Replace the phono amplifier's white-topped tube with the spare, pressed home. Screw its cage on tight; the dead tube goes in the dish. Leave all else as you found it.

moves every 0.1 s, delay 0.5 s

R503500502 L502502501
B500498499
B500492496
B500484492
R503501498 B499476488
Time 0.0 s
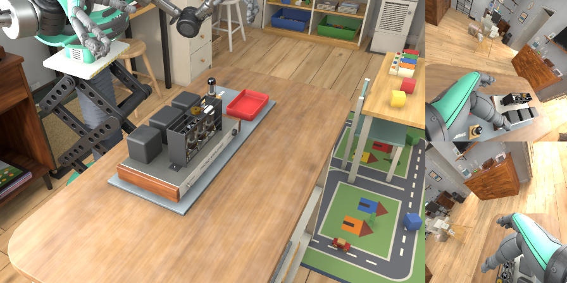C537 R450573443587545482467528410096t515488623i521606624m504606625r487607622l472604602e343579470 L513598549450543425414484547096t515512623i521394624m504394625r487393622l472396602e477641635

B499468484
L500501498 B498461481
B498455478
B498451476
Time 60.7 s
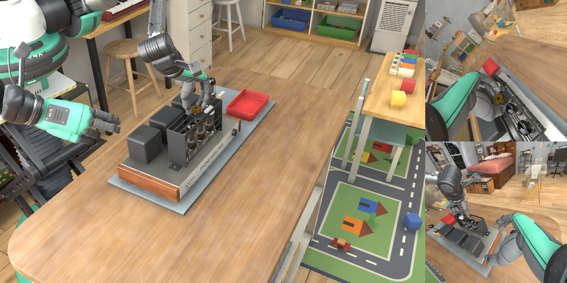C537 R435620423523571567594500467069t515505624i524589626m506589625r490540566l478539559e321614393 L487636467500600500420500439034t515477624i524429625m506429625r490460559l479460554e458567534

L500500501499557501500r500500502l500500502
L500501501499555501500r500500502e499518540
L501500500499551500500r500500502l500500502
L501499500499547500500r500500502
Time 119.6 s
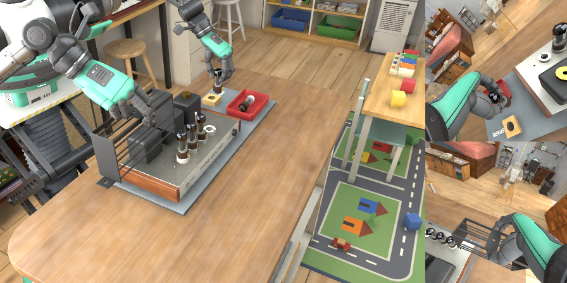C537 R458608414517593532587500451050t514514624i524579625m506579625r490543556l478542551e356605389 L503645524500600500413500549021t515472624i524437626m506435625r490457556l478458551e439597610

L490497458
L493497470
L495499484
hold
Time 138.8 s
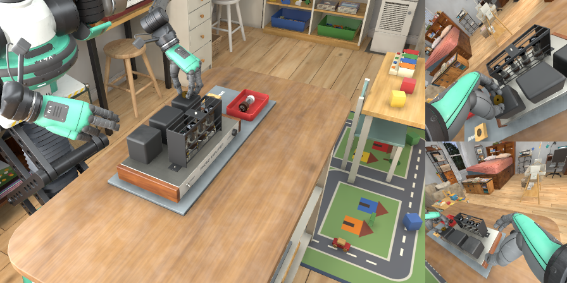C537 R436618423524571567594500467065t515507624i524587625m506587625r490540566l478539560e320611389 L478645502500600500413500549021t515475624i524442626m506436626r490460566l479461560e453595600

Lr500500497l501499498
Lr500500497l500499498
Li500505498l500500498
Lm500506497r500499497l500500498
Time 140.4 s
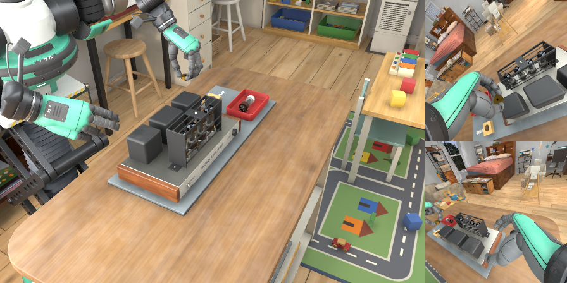C537 R435618423524571567594500467065t515507624i524587625m506587625r490540566l478539560e320611389 L478628499500600499406500533018t516472624i524441625m506437625r490458556l478459551e461589590

L506500477501460499500e501464444
L507499476500460499500e494463445
L507500477500460500500e488464447
L506499477500460500500e484469447
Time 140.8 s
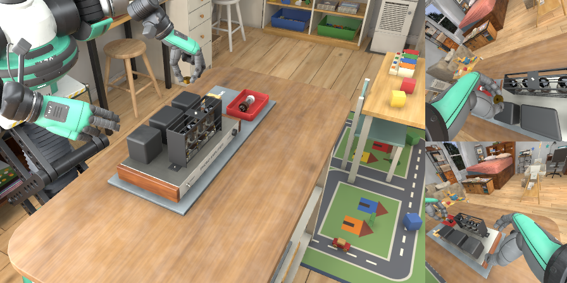C537 R436618422524571567594500467065t515507624i524587625m506587625r490540566l478539560e320610389 L481628489500600500402500478017t515471624i524441625m506437625r489457556l478458551e472582565

L506499478500460499500e481475448
L506499478500460499500e481485451
L506499479499463500500e487498459
L504507484499472500500e495510471
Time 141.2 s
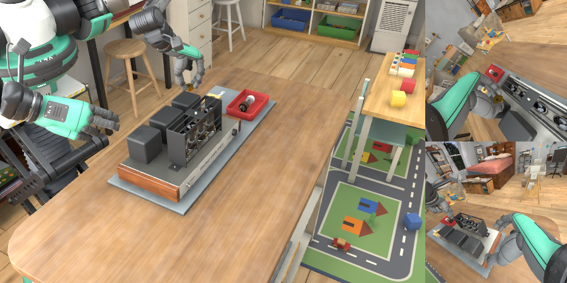C537 R436618422523571567594500467065t515507624i524587625m506587625r490540566l478539560e320611388 L483628480500600501429500429017t515471624i524441625m506437625r489457556l478458551e469568543

L503513491499483500500
L502511497500493500500
L501504499500498500500t500489497i499504499m500507497
Lt500491498i499503499m500506498
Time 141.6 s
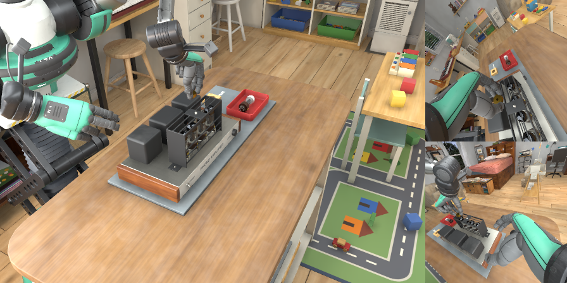C537 R436618423524571567594500467065t515507624i524587625m506587625r490540566l478539560e320611388 L486628471501600501478501403017t516471624i524441625m506437625r489457556l478458551e462562523

hold
hold
Lr500499500
hold
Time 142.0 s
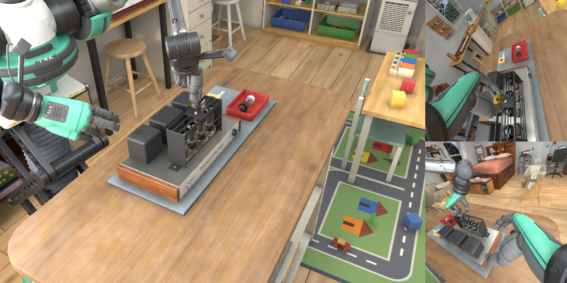C537 R436618423523571567594500467065t515507624i524587625m506587625r490540566l478539560e320611388 L487632467500600500499500400017t516471624i524441625m506437625r489457556l478458551e462565519

hold
L500503501
L501506501
L502508501
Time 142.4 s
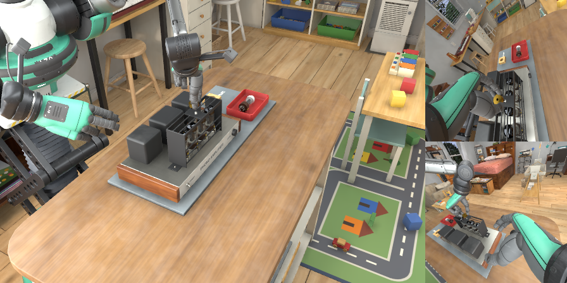C537 R436618423524571567594500467065t515507624i524587625m506587625r490540566l478539560e320611388 L487632467500600500499500400018t515472624i523440625m506437625r490457556l478458551e462565519

L501507500
L500506500
L499505500
L500504500
L500504500
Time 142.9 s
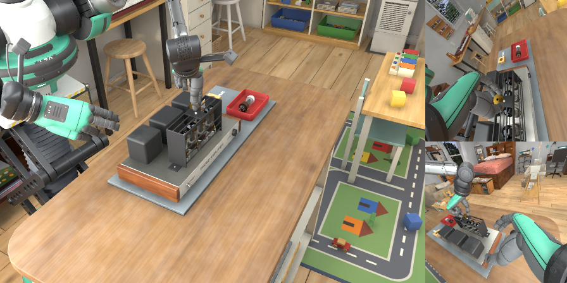C537 R436618423524571567594500467065t515507624i524587625m506587625r490540566l478539560e320611388 L487634468500600500499500400018t515472624i523440625m506437625r490457556l478458551e462566519

hold
Lt500488497i500504499m500507497
Lt501487496m500508497
Lt501486496i500505499
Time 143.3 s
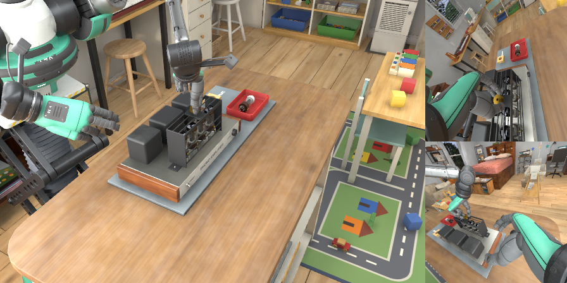C537 R436618423524571567594500467065t515507624i524587625m506587625r490540566l478539560e320611388 L487636468500600500499500400018t515472624i523441625m506437625r490457556l478458551e463567518

hold
hold
Lm499509496
hold
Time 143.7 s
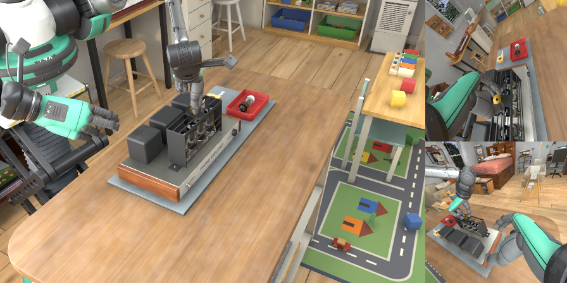C537 R435618423524571567594500467065t515507624i524587625m506587625r490540566l478539560e320611389 L487636468501600500499500400017t515471624i524441625m506437625r490457556l478458551e463567518

hold
L500500500
L501497500
L502497499
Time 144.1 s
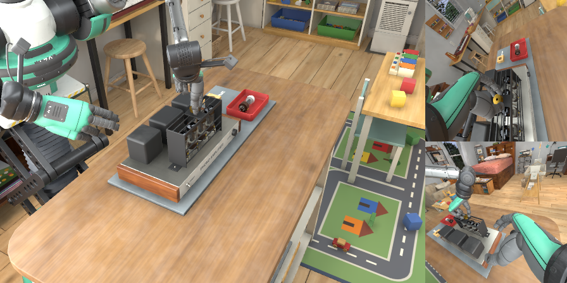C537 R435618423524571567594500467065t515507624i524587625m506587625r490540566l478539560e320611388 L487636468501600500499500400017t515471624i524441625m506437625r490457556l478458551e463567518

L503498498t500491498i499502499m500506498
L501501499i499503499
L500503500
L500503500
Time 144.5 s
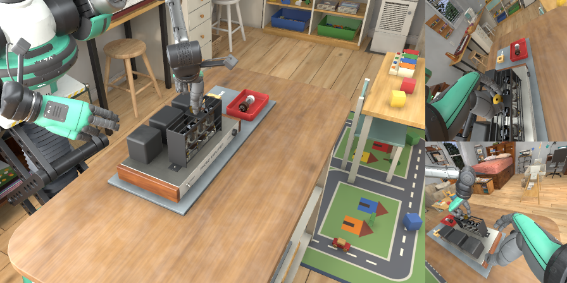C537 R436618423524571567594500467065t515507624i524587625m506587625r490540566l478539560e320611388 L487636467500600500499500400017t516471624i524441626m506438625r490457556l478458551e463567518

hold
Lt499488497i499505499
Lt499487496i499506498m500507497
Lt499486496
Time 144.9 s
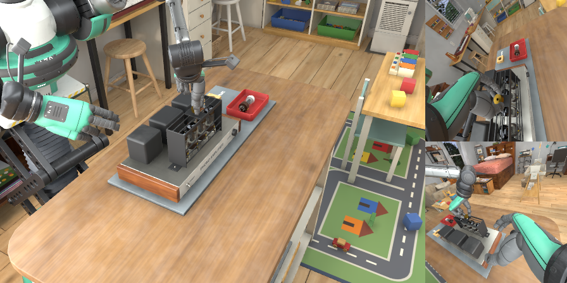C537 R435618423524571567594500467065t515507624i524587625m506587625r490540566l478539560e320611388 L488636467501600500499500400018t516472624i524440625m506437625r490457556l478458551e463568518

hold
hold
Lt500486496
hold
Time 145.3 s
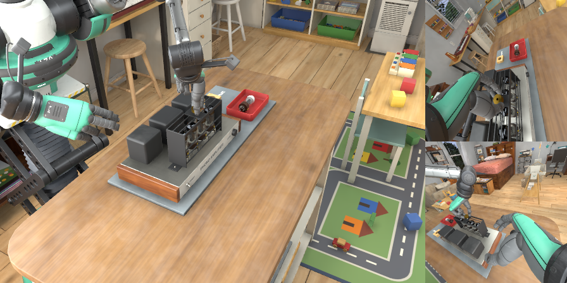C537 R436618423524571567594500467065t515507624i524587625m506587625r490540566l478539560e320611388 L488636467501600500499500400017t516471624i524441626m506438625r490457556l478458551e463568518

hold
L499501500500523500500
L499501501499546500500e499481518
L498501501500559500500
L498500501500560500500
L498500500500560500500e503486538
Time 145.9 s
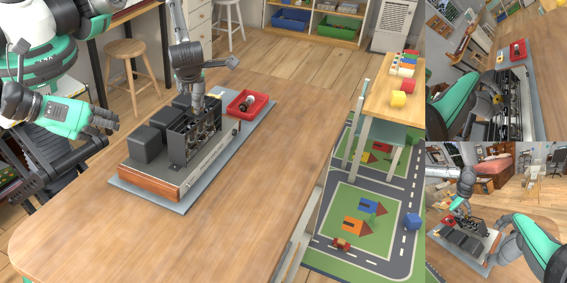C537 R435618423524571567594500467065t515507624i524587625m506587625r490540566l478539560e320611388 L488636467501600500499500400017t516471624i524441625m506438625r490457556l478458551e463568518

L498499500500560500500e508496548
L498499501500560500500
L499499501500560500500
L499499501500560500500t498488497i498506498m500508497e507520561
